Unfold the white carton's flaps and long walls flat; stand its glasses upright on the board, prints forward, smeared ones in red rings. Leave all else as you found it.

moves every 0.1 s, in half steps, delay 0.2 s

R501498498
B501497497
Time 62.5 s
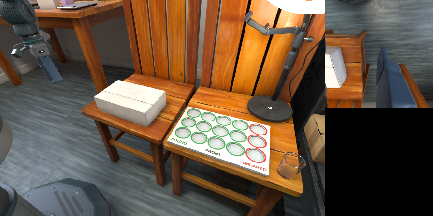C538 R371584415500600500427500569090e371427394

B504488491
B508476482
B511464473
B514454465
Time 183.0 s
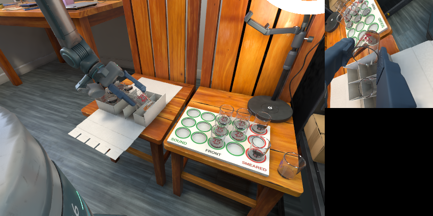C538 R468593376568569476427561470048e422463356

R599488510573564523500
R597488509569566526500
R595488508566568529500
R593490509562568530500
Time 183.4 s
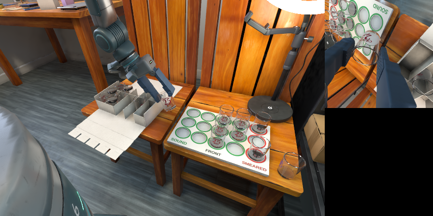C538 R490591378548588493420546537048e448447350

R580508509550560527500
R562532506536546522500
R535552505521526512500
R510556502
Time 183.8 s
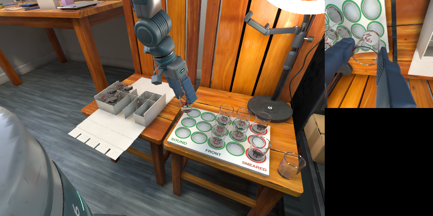C538 R508592380529595513442506581048e471442340

R500536500
hold
R499498497
R497498497
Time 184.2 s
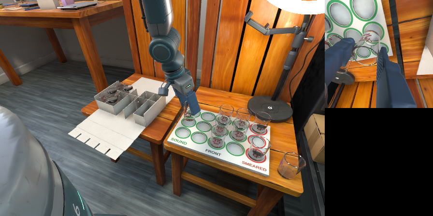C538 R511602381527595517448500586048e478451341

hold
R499500497
R495516496
R493532497
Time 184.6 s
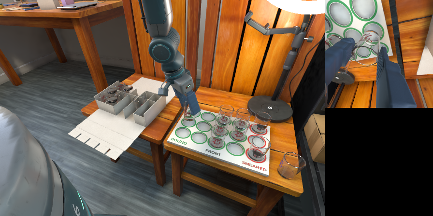C538 R511602380527595517448500586048e478451341

R493532497499500497500
R497520497
hold
hold
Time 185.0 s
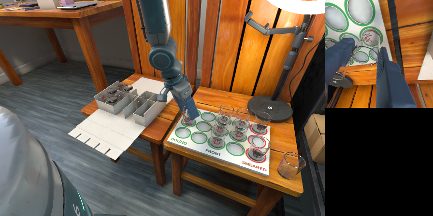C538 R510608380527595516448501586048e478456343

R499498497
hold
R499498497500500500510
R499498497501500503508
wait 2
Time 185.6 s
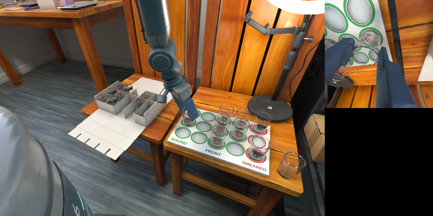C538 R510609380528595516448501586048e477457343

hold
hold
R498496499
R497488501
R495456502501502498500
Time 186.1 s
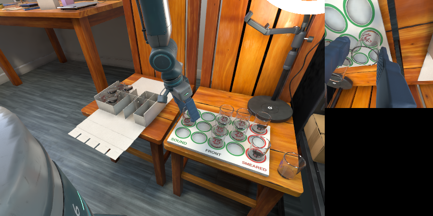C538 R510609380527595516448500586056e478457343

R486428503500504500500
R446434512501516503500
R406462522503528508500
R379486531503536508500
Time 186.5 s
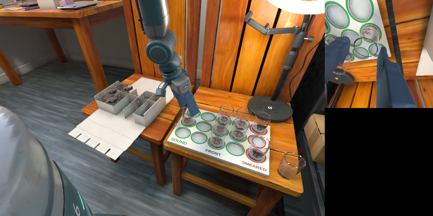C538 R509601381527595516450500586056e475450341

R374496534505540508500
R370502534505542510500
R371502535507542511500
R371502537508542512500
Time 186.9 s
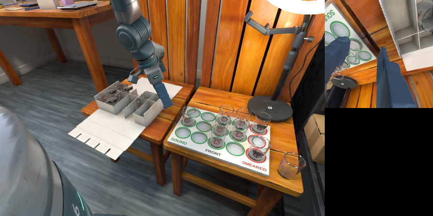C538 R486596388526596512472495596056e459446346

R371500535508542514495
R371502537507544515500
R371504537506544517478
R371508537506546519500
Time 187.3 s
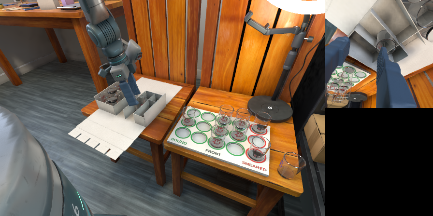C538 R459597396521597510504489599056e441447351

R375510536505546521485
R394510531504540518500
R421508524503530516500
R457504512503516510500
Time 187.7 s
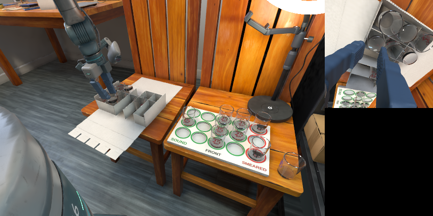C538 R432599404512599508538488592022e426451353

R486498503
hold
hold
hold
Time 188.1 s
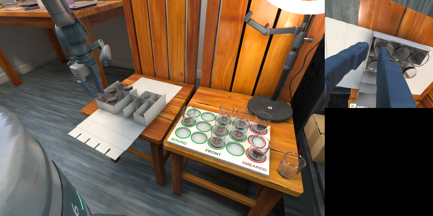C538 R420600407506600508551490585022e421454353

hold
hold
R503498499
hold
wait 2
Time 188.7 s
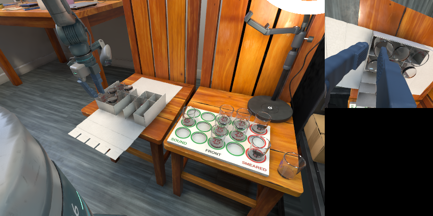C538 R421600407505600508551490585022e422454353

R501516503
R502536505501500503500
R503542503
R499532502
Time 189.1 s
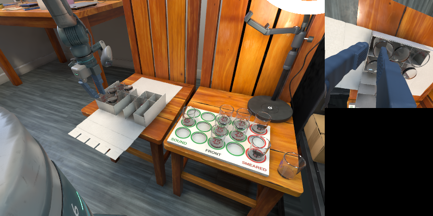C538 R421603408505600508551491586022e422455354

R497518497
R497508492
hold
hold
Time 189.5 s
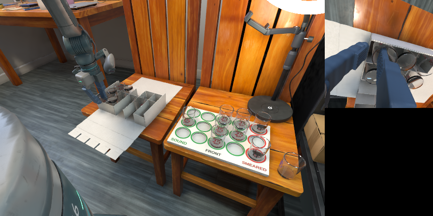C538 R421609408504600508551491585022e422462356

R498496499
R498496499500500500485
hold
hold
hold
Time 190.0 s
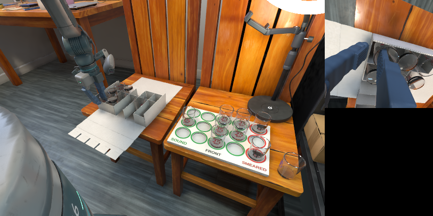C538 R421609407504600508551491585022e422462356

hold
hold
hold
hold
R501462498
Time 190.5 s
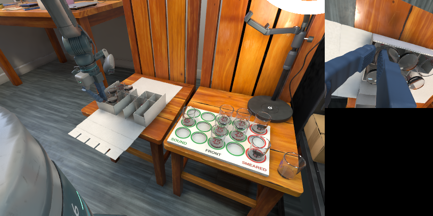C538 R421609408504600508551491586008e422462356

R501426498
R506400496500496500500
R518402487496488499500
R552426470494470500500
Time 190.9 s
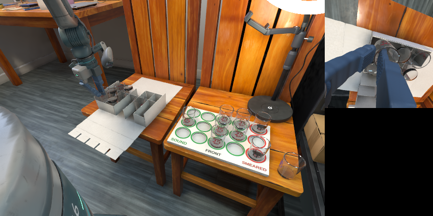C538 R421600407504600508551491586008e422455354

R584458453489452500500
R604484441489442502500
R604494439490440503500
R607500438492440505500
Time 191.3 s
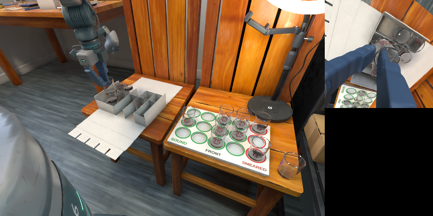C538 R434587400503600504527495596008e430442349

R607500438493440506500
R607500438495442507500
R606500440500442506500
R606500440502442507500
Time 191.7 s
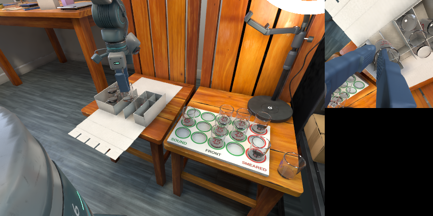C538 R457587387498600499484501599008e447439346

R608500440504444506500
R606500440505444504500
R605500441507444503500
R607500442509444504500
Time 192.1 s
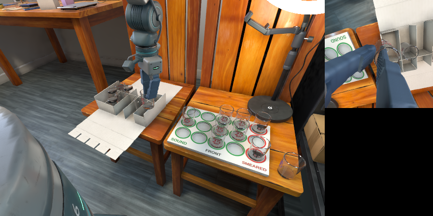C538 R480588375493600499446497584008e465438339

R605504441512446502500
R589522450511454500500
R565544463508464497500
R535558481503478497500
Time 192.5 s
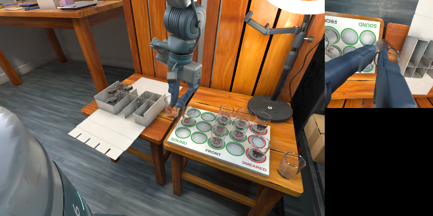C538 R503589363490599503418490556008e483438330

R511558493
R498536499
R498510499
hold
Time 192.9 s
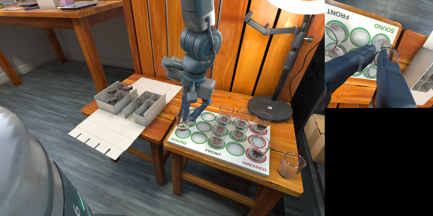C538 R509601360490599504411490544008e492448329

hold
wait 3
R496496499
hold
hold
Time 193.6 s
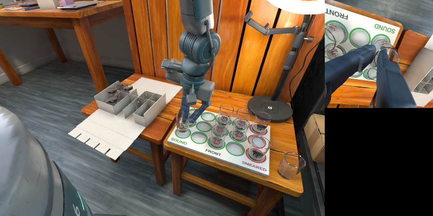C538 R509602360491600504411490545008e492449330

R501498498502500501500
hold
R501508498
R503524499
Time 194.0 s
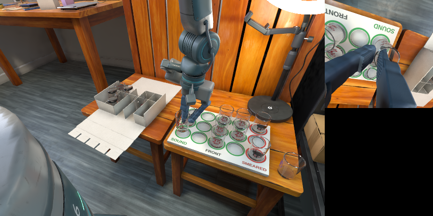C538 R509602360491599504411490545008e492449330

R503532499501498503500
R503526499
R500514500
hold
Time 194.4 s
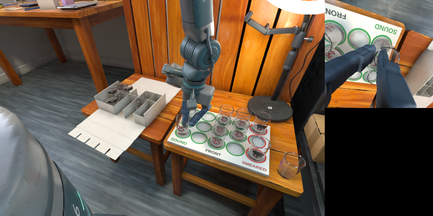C538 R509605360491599505411489544008e493453330

hold
R499500497500500500509
hold
R497500497
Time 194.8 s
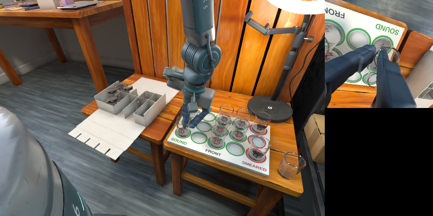C538 R510608360490599505411489544008e494455331

hold
hold
hold
R496494500
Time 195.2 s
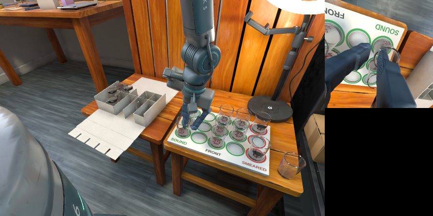C538 R510609360490599505411489544017e494455331

R493488502
R495462502
R492436503
R465434519497500501500
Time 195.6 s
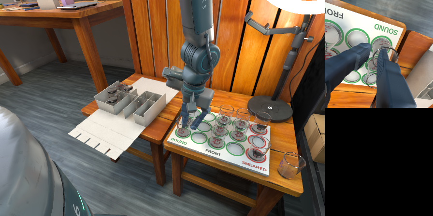C538 R509608360490599505411489544017e493455331

R432452534495500502500
R410474547493498502500
R399488552492498499500
R395496557493496497500
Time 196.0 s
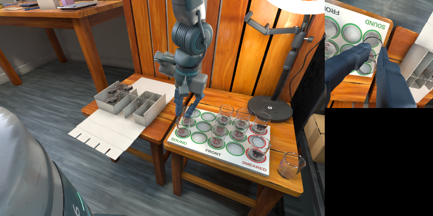C538 R502596364489599503411489544017e486445332

R395496557494496498500
R398496556496498499500
R398496556499500497500
R398496556500498496500
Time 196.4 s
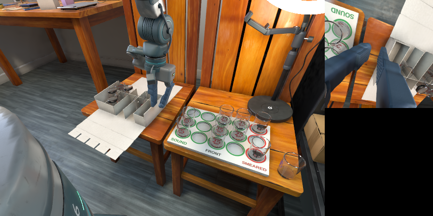C538 R480595376491600497410493542017e469444342

R398498556500498496508
R397500557501500496500
R397502557504502495526
R398504556506502496500
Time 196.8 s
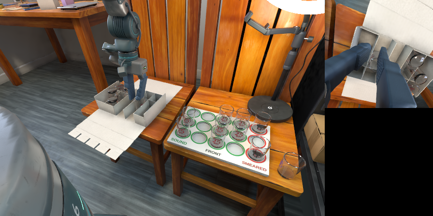C538 R458595388495600496409497542017e452446348

R402506555506502496515
R418506546506502496500
R440504535505502498500
R468500516
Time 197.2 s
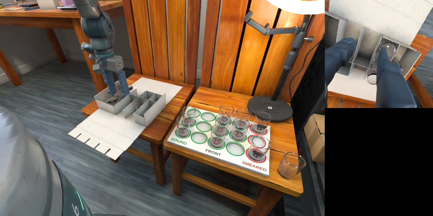C538 R436596400499600498410500543055e435450352

R490498505
hold
hold
R499520497
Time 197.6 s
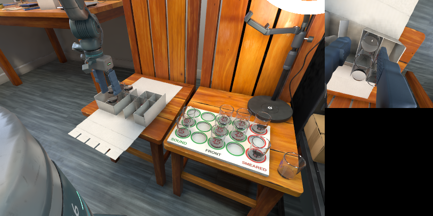C538 R428597405500600500410500544054e429453353

R499542497501500498500
R499548497
R498536499
R501522496
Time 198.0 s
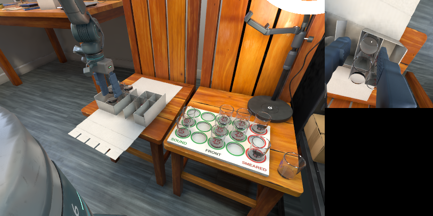C538 R428602405500600500410500544054e429457355

R503508497
hold
hold
R501496498500500500484
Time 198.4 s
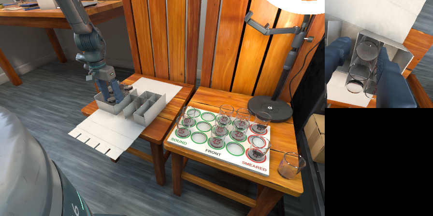C538 R428608405500600500410500544054e429461356

hold
hold
hold
hold
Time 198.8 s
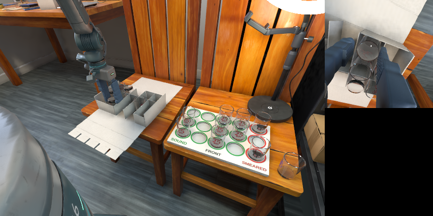C538 R429608405500600500410500544041e429461356

hold
R499462497502500501497
R499424497502498501500
R500396496503488497500
R502400488503474493500
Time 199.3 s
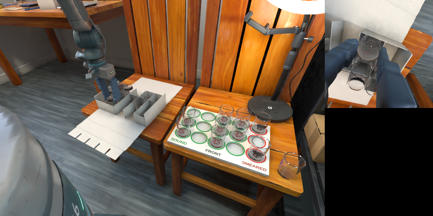C538 R428603405500600501410500543041e429459355

R507428477509448486500
R511466466515424482500
R512492457518414486500
R510502450521420495500
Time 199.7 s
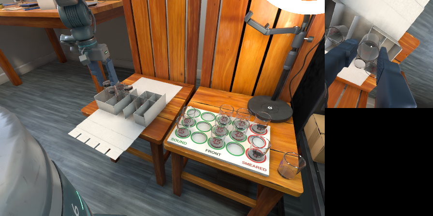C538 R430586402506600507402505517041e428441349

R509508435527444514500
R509508424532462529500
R506506427533450536500
R501506436536430535500
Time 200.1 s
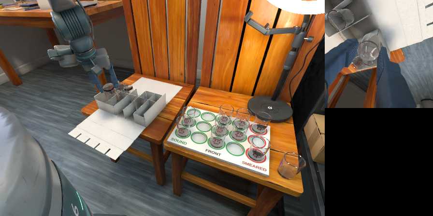C538 R432587390496596527405505468041e432434345

R498506442541422539500
R500510444544428542500
R505538453535448537500
R509570465524468526500
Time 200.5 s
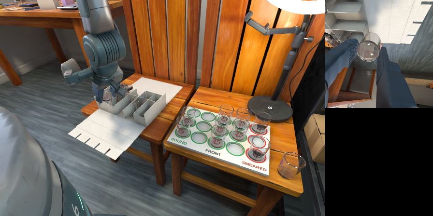C538 R432589377454580540432497427041e456440345

R512586479514486514500
R516580487
R519562488
R522546487
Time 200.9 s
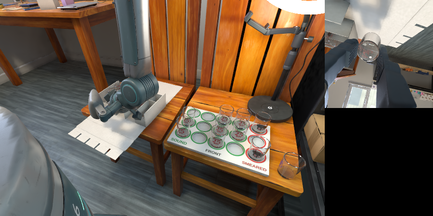C538 R434603371434564539449500414041e477465346

R525536486
R522532487
R516518491499500497500
R508506497501500498518
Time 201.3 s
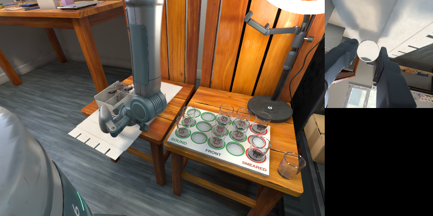C538 R439613368434564540449500414041e482476345

hold
R499498497
hold
hold
